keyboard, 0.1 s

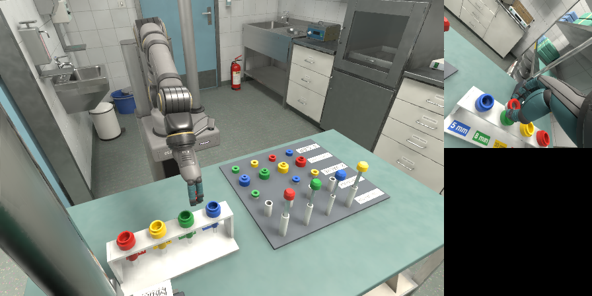R -73 405 388, 1 100 0, 23 -1 -97, 20, tips 13 22 104, 18 55 105, 3 55 105. Base. Camera 595, -2 58 82, 100 3 0

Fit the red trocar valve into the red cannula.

> a20 r2 s9 e3 x15
